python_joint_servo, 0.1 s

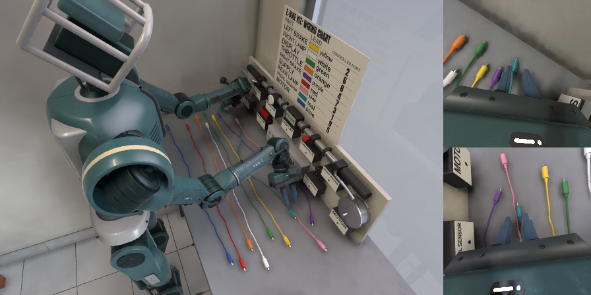R joints 36 -17 -8 58 -44 -101 95, 536 -171 44, 5 -58 -82, -100 -9 1, 24. L joints 45 8 10 46 -37 -95 95, 532 451 42, -20 54 -82, 94 33 -1, 24. Torso joints 508. Base. Camera 87 -647 908, 26 67 -70, 93 -36 0
right.servo_j([0.620, -0.296, -0.143, 1.008, -0.771, -1.763, 1.658])
right.gripper.move(0.024)
left.servo_j([0.779, 0.132, 0.180, 0.795, -0.646, -1.654, 1.658])
left.gripper.move(0.024)
torso.move(0.508)
base.move(0.000, 0.000, 0.000)

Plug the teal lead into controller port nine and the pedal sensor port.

right.servo_j([0.615, -0.290, -0.138, 1.013, -0.770, -1.762, 1.660])
left.servo_j([0.770, 0.135, 0.182, 0.805, -0.644, -1.652, 1.653])
